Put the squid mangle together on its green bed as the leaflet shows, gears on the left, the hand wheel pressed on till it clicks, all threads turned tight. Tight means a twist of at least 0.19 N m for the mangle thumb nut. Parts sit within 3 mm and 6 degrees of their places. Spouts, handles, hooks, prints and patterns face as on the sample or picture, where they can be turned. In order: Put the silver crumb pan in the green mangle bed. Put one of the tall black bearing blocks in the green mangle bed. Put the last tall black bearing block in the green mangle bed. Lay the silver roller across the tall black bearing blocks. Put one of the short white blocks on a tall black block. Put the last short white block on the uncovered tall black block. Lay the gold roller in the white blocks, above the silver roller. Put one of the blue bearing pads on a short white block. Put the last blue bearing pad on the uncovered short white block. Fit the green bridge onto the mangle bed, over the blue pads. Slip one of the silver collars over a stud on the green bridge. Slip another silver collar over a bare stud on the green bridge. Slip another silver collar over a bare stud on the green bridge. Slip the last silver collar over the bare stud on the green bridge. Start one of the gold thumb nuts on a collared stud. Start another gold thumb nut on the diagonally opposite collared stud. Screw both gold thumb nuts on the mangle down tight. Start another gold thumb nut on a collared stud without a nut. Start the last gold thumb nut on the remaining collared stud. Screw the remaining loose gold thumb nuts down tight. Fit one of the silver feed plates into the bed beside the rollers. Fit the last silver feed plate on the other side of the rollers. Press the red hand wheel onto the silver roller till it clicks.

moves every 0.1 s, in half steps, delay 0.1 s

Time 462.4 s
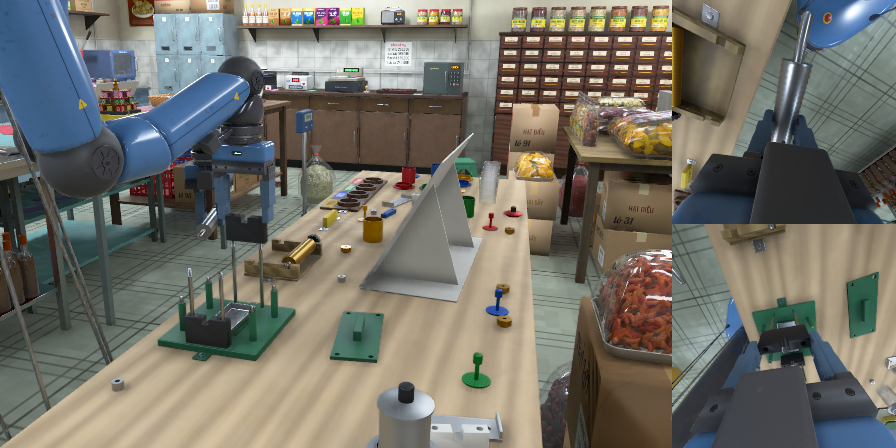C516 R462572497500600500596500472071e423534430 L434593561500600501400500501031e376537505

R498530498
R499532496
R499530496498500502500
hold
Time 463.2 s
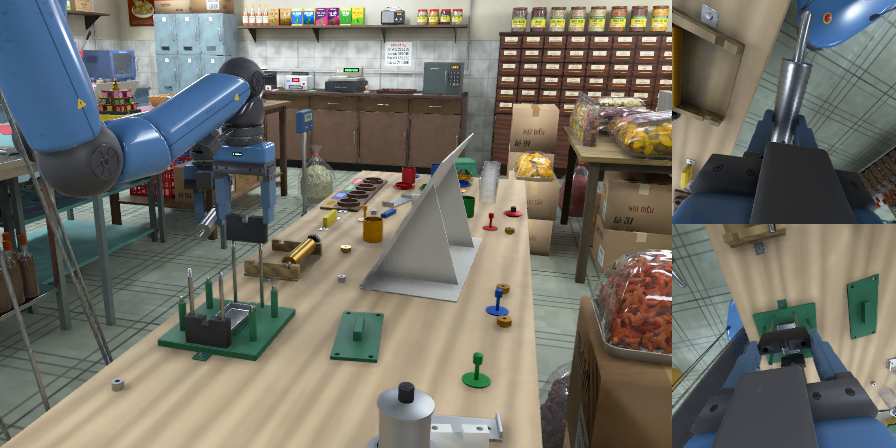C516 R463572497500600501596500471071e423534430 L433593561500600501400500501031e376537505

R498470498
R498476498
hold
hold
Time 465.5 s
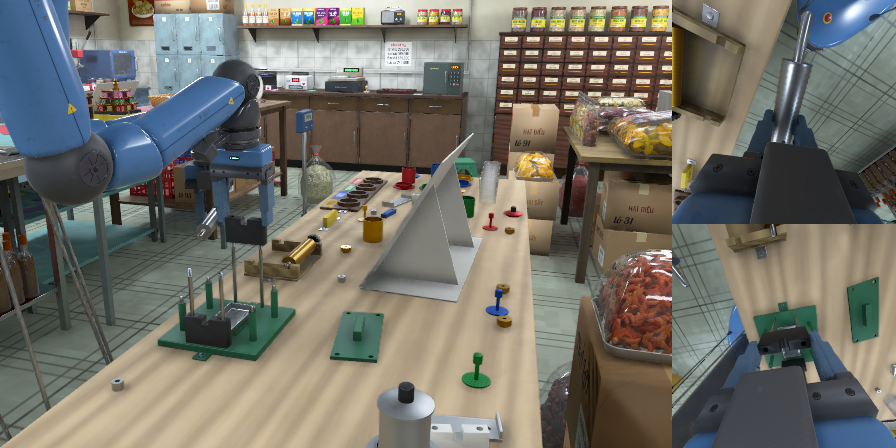C516 R462573496502600507596500472071e421535426 L434593561500600501400500501031e376537505

R500516498
R500510500
hold
R498498500
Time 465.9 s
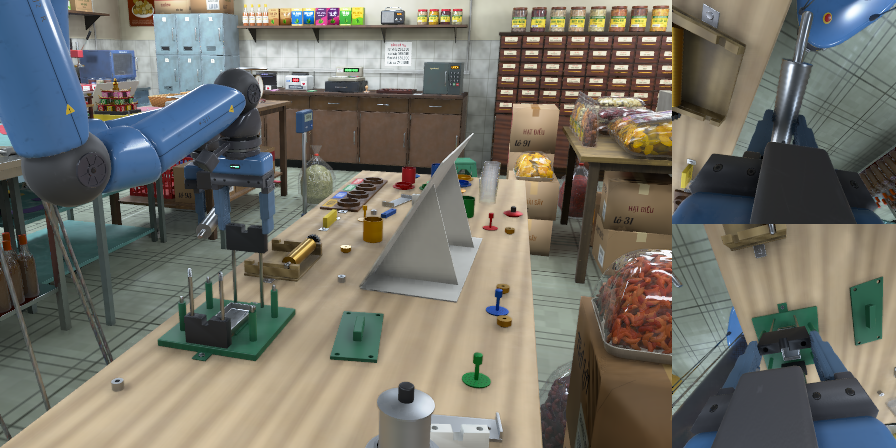C516 R462576496502600507596500472071e420535426 L434593561500600501400500501031e376537505

hold
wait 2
R500516500
R500536500
R500558500
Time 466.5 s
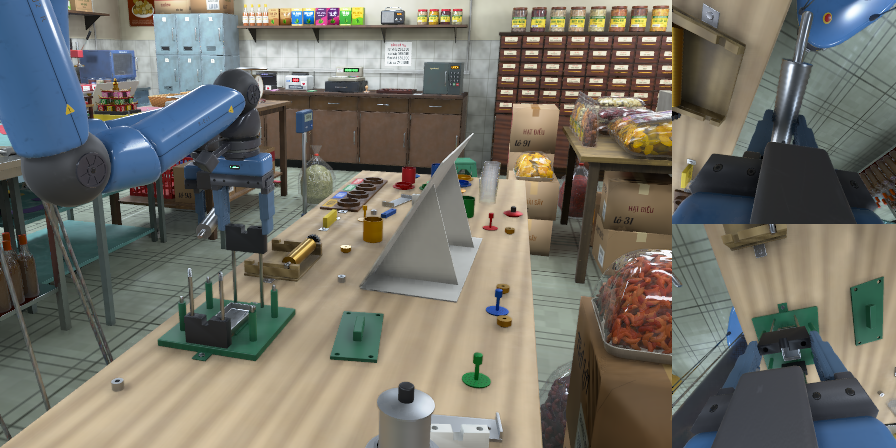C516 R462578496502600507596500472071e420535426 L434593561500600501400500501031e376537505

R500576500
R500584500 L500496500
R500580500
R500560500
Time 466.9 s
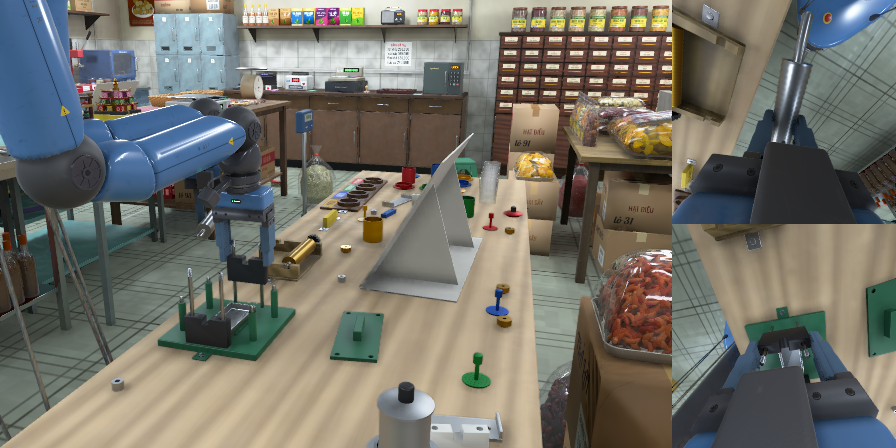C516 R462593496502600507596500472071e419536424 L434593561500600501400500501031e376537505

R500536500
R500516500
hold
hold
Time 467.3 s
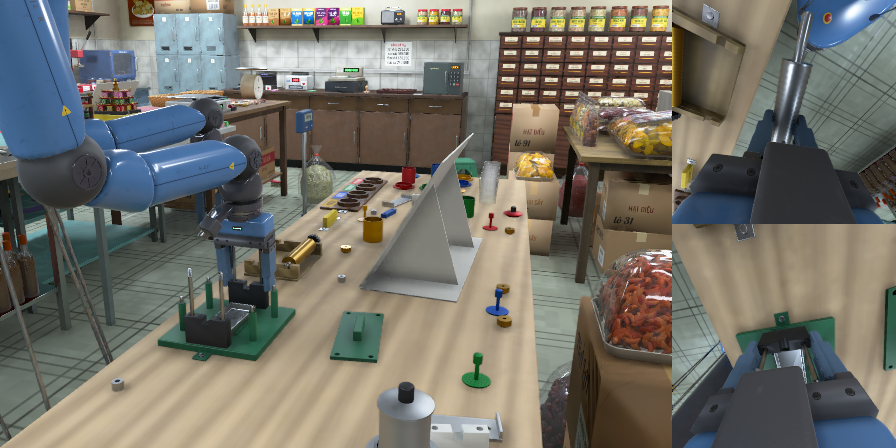C516 R462603496502600507596500472071e419535424 L434593561500600501400500501031e376537505

R500500500500502500512
hold
R500498502500500500500
hold
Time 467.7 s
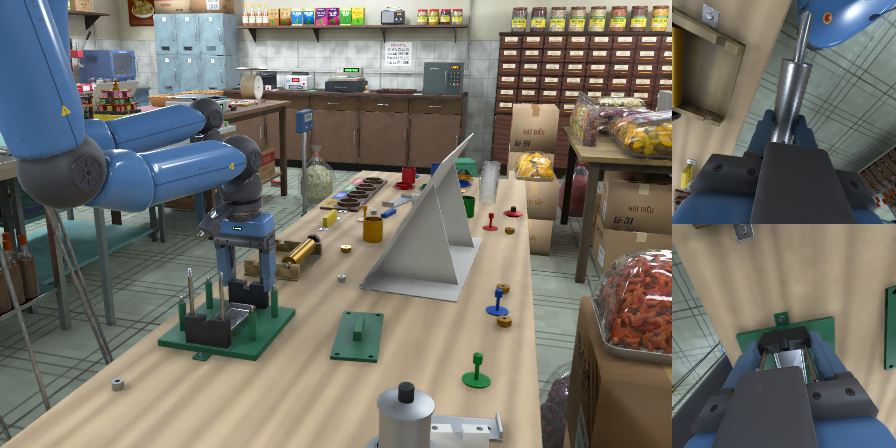C516 R462603496502600507596500471071e419535424 L434593561500600501400500501031e376537505

hold
R498500498
hold
hold
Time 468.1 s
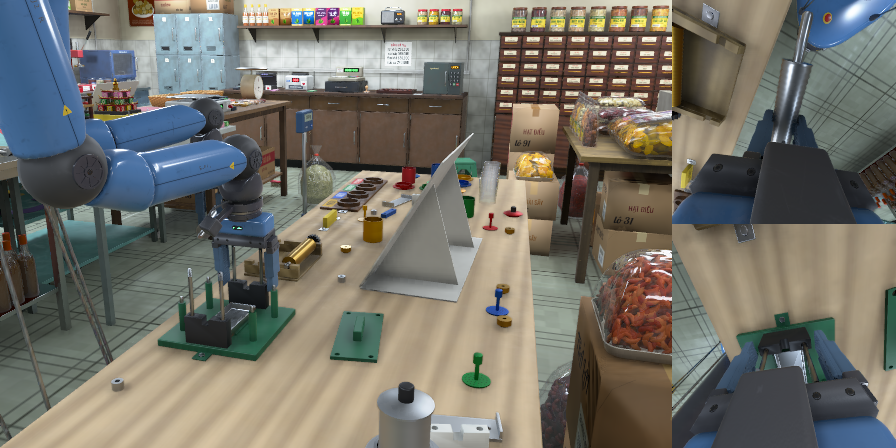C516 R462603497502600507596500471083e420535425 L434593561500600501400500501031e376537505

hold
R500478498
R500452500
R500424500
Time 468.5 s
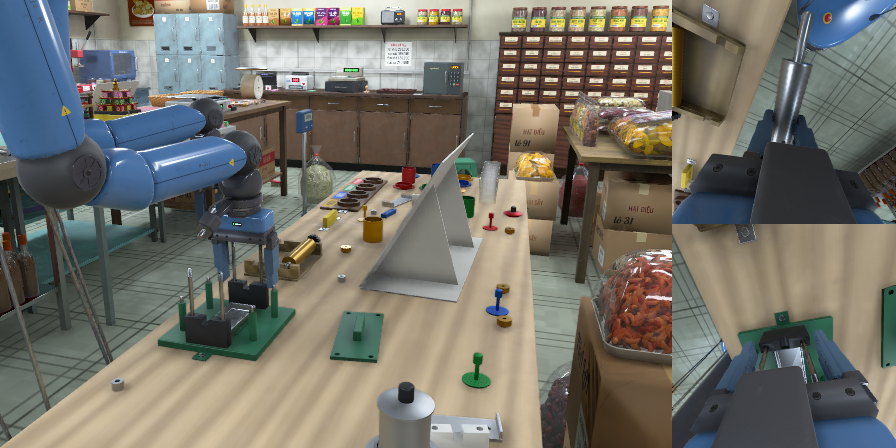C516 R462601497502600507596500471083e419536424 L434593561500600501400500501031e376537505

R501406496
R515410478500498500500
R533428455498496502500
R549462431498496502500
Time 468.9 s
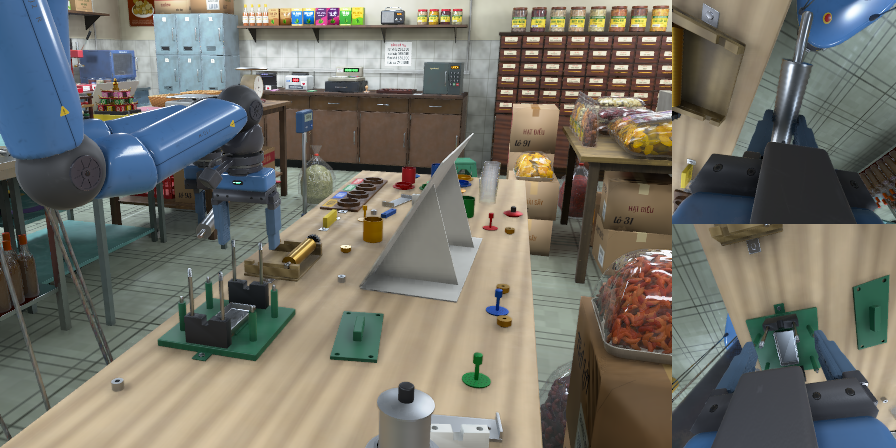C516 R465581494502600507596500472083e420536424 L434593561500600501400500501031e376537505

R561492418498494500500
R566510411498492500500
R567518409498494500500
R566520411496494499500
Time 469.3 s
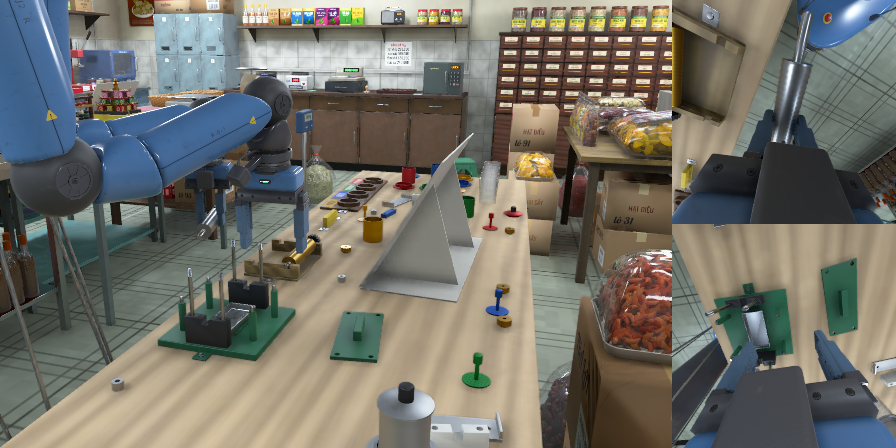C516 R478579476501600506597500477083e420536419 L434593561500600501400500501031e376537505

R566520411496494499500
R566520411498494500500
R566520411498492500500
R566522411496492499500
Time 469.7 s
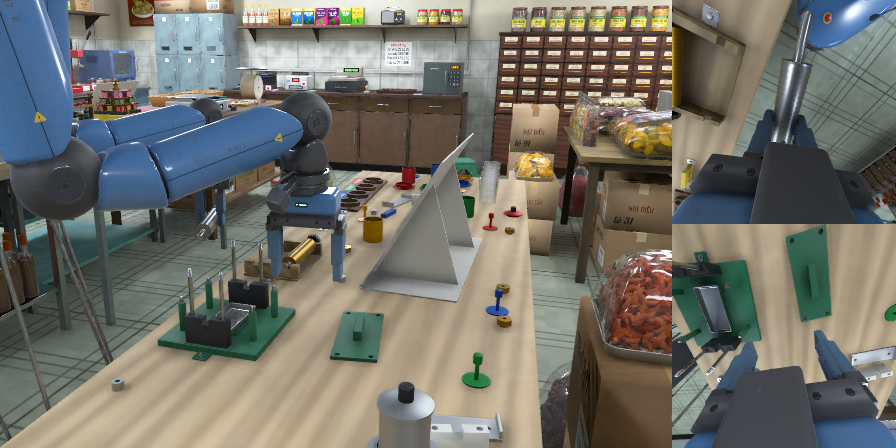C516 R492584457500600505598501481083e422536415 L434593561500600501400500501031e376537505

R566520411496494499500
R566520411496494499500
R566520411498494500500
R566520411498494500500
